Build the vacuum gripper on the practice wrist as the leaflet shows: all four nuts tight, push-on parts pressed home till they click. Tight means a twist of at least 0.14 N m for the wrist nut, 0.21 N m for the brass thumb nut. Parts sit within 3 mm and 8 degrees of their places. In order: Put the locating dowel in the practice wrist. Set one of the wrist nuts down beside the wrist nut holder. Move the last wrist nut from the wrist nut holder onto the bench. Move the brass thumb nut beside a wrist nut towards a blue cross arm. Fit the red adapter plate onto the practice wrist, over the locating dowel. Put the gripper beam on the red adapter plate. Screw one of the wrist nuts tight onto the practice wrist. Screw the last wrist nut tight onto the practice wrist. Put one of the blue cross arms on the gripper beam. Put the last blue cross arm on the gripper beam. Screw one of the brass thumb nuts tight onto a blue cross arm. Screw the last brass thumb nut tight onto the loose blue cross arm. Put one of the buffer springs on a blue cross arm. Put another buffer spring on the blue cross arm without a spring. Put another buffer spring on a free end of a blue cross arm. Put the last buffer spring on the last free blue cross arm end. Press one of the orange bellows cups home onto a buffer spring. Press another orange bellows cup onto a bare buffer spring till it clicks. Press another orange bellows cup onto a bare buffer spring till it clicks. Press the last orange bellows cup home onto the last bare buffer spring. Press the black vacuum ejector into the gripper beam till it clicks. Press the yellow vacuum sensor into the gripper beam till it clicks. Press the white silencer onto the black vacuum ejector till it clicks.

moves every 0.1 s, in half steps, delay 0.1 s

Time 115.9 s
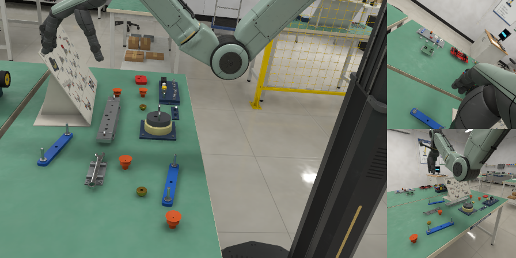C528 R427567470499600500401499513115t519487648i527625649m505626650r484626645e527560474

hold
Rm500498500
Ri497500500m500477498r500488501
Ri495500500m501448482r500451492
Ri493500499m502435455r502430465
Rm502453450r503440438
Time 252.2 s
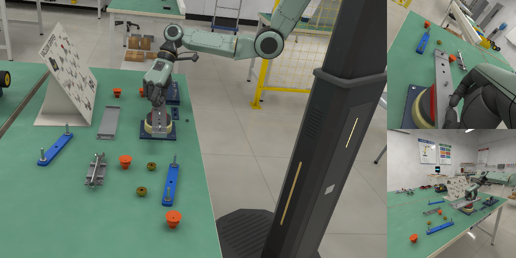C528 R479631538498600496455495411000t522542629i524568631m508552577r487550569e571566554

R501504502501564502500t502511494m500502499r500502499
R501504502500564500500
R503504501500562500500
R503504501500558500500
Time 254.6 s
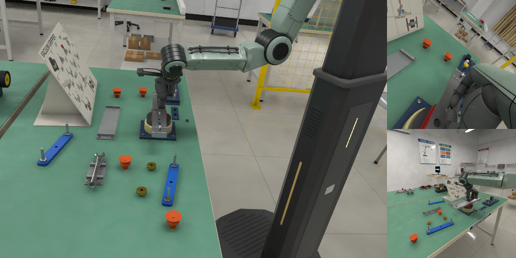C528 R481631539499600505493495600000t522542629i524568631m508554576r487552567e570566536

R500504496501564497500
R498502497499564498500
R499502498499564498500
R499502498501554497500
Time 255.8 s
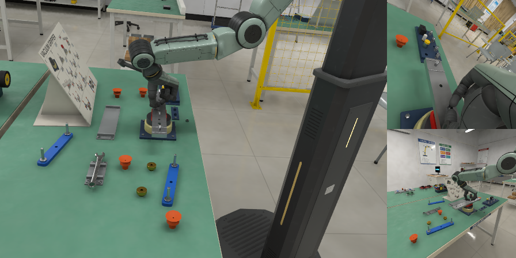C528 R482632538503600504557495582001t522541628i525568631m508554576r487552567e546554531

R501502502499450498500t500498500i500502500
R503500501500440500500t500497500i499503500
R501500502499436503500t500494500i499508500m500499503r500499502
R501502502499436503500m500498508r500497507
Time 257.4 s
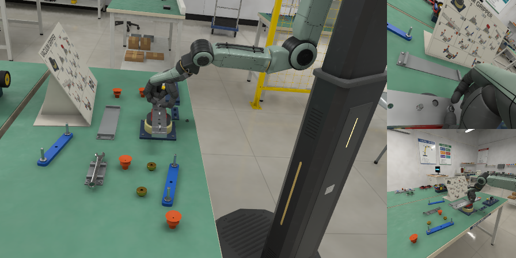C528 R480632539496600503405495531009t522536628i524576630m508552589r487548580e597571547

R500502500498454501500
R497500499498454501500
R497498499498454501500
R498498501498454501500
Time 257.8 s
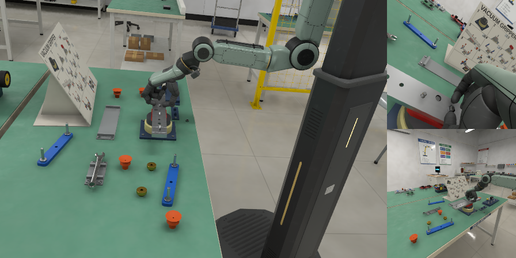C528 R480632539496600501400496500009t522536628i524576630m508552589r487548580e599571547

R498498501498456501500
R497498499498454501500
R499500498498450501500
R497500499500448500500
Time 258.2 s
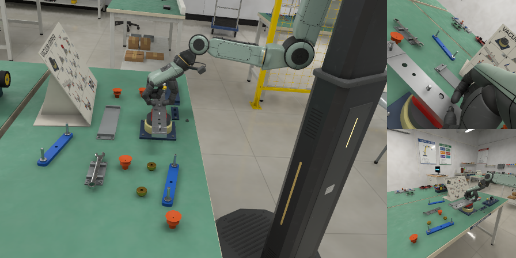C528 R480632539495600498408495460009t522536628i524576630m508552589r487548580e594571548

R498500501499444498500
R500500500499438498500
R499500498500436500500
R499500498499436498500
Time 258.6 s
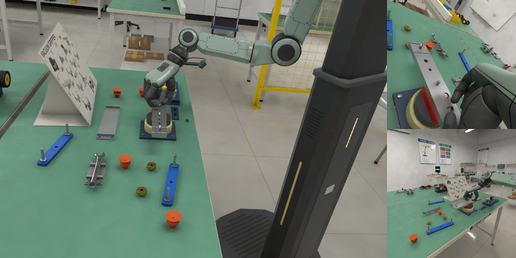C528 R480632538496600497431495428009t522536628i524576630m508552589r487548580e585570550

R499500498499436498500
R500498500499436498500
R500498500501436497500
R499500498501436497500
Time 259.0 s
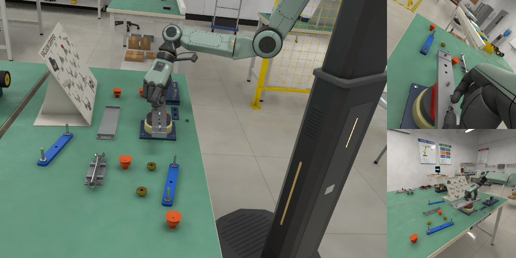C528 R479632538498600495479495402009t522536628i524576630m508552589r487548580e565564555

R501500497501436497500
R502500499502436499500
R502498499502436499500
R503498498501444497500
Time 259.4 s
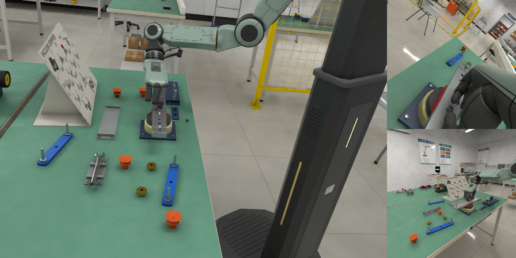C528 R480632538500600495522495403009t522536628i524576630m508552589r487548580e552559556

R502498499501468497500
hold
R500500500502498499500
hold
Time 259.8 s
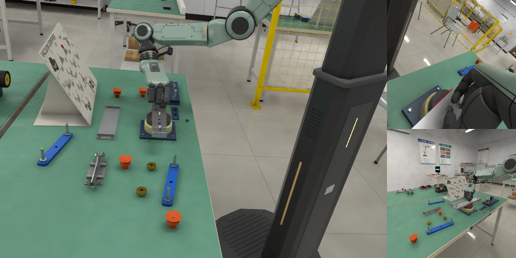C528 R480632537502600495542495409009t522536628i524576630m508552589r487548580e543553555

hold
Rt500501500i500498500
Rt500504500i500496500
Ri500496500
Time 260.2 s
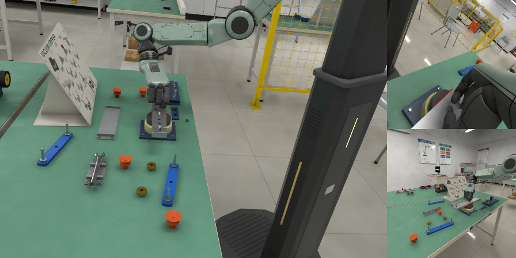C528 R480632537502600496542495409008t522537629i524576630m508552589r487548580e543553555

Ri500496500
Rt500502500i500496500
Ri500496500
Rt500503500i501495500
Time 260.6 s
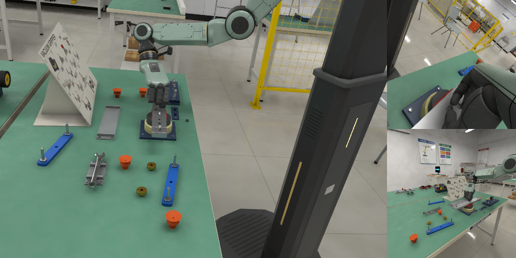C528 R480632537502600496542495409002t522541629i524571630m508552589r487548580e543553555

Rt500503500i501495500
Rt500504500i500500501
Rt500501499i500498499
Rt501505497i501494496m500500497r500501497
Rt501509495i502490494m500500496r500500496
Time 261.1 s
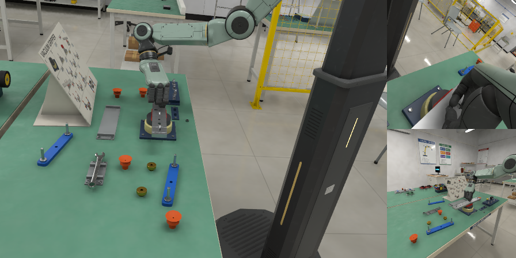C528 R480632537502600496542495409000t522542629i524569631m508552589r487548580e543553555

R501500502500506500500t501510495i502489494
R501500502500530500500t501511495i502488494m500500496r500500497
R501500502500554500500m500500496r500500497
R499502503500562500500m500500496r500500497
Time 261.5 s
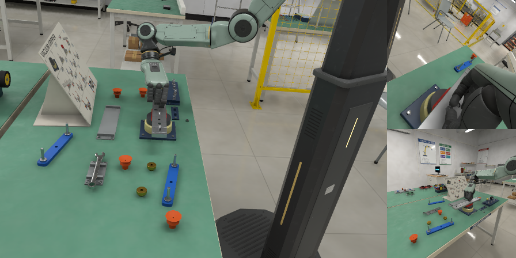C528 R480632537501600496527495404000t522542629i524568631m508552584r487549575e546555556

R499502503500564500500m500500496r500500497
R501502502500564500500m500500496r500501497
R501502502500564500500
R501502502500564500500t502512494m500501497r500501497
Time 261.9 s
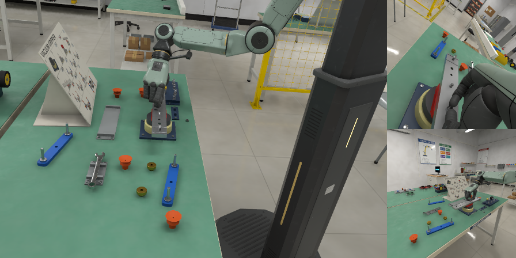C528 R479632538499600496473496404000t522542629i524568631m508552578r487549571e567565554

R501502502500564500500
R501504502500564500500
R503504501501564502500m500501499r500502499
R503504501501564502500
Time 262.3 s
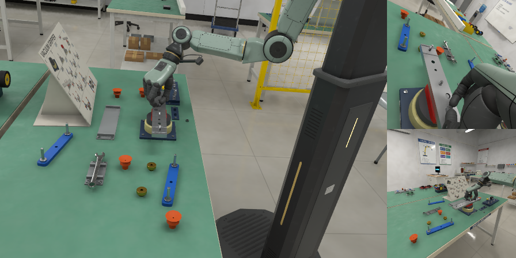C528 R479632539497600496435496424000t522542629i524568631m508553576r487550569e579569552

R503504501500562500500
R502504499500558500500
R502504499500554500500
R502504499501550502500
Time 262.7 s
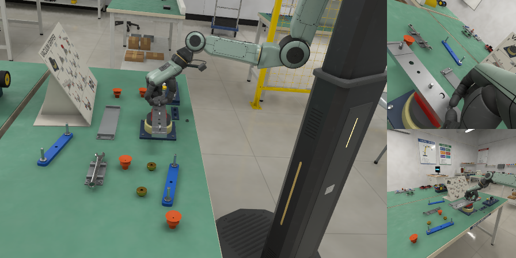C528 R480631539496600498408495461000t522542629i524568631m508554576r487552568e592571549

R502506499503548501500
R502506499502546499500
R502506499500546500500
R502506499500544500500
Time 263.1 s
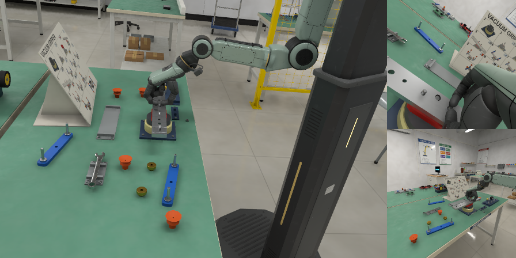C528 R480631539495600500400495496000t522542629i524568631m508554576r487552568e598571548

R502506499502544499500
R502506499502546499500
R502506499502548499500
R502506499502552499500
